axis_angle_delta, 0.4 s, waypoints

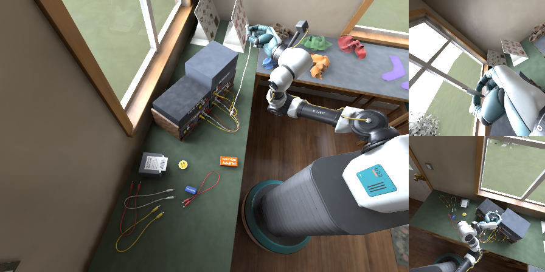R 403 -563 644, 84 -53 -7, -54 -84 -9, 1, tips 18 35 106, 19 57 108, 6 45 64, -10 43 56, -22 42 51. Base. Camera 686 50 1054, -12 -47 -88, -98 19 3

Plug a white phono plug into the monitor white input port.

position: -0.1 0.0 0.0; rotation: 0.24 0.45 -0.86 0.8; gripper: 0.0; thumb: 0.0 0.4 -0.1; index: 0.1 -0.4 -0.2; middle: 0.0 0.0 0.0; ring: 0.0 0.0 0.0; little: 0.1 -0.1 0.0
base: -1.9 -3.3 0.9
